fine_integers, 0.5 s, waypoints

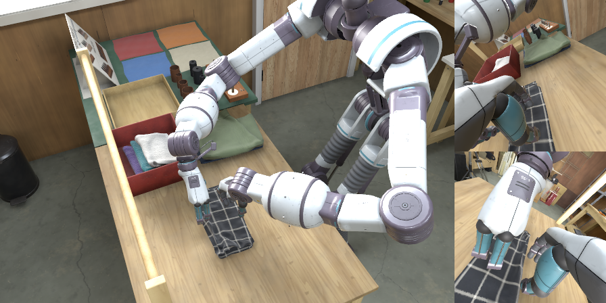R 696 148 81, -2 -7 -100, 14 99 -7, 52, tips 21 22 153, 30 94 155, 6 94 155. L 582 179 79, -3 6 -100, -22 97 7, 51, tips 21 -22 153, 30 -94 155, 6 -94 155. Base. Camera 868 1005 1221, -22 -67 -71, -94 35 -4
69566,14775,8136,-2131,-31194,1059,5174,2131,2211,15327,2987,9409,15472,608,9441,15458,58222,17926,7861,3465,-30951,-1043,5135,2101,-2234,15327,3027,-9386,15459,591,-9430,15466,0,0,0

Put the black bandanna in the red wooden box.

67921,16786,2905,595,-31480,82,5213,2144,2185,15328,2983,9448,15468,612,9446,15453,59011,16151,2715,697,-31365,-19,5156,2114,-2207,15328,3023,-9392,15456,594,-9435,15461,-4,1,4
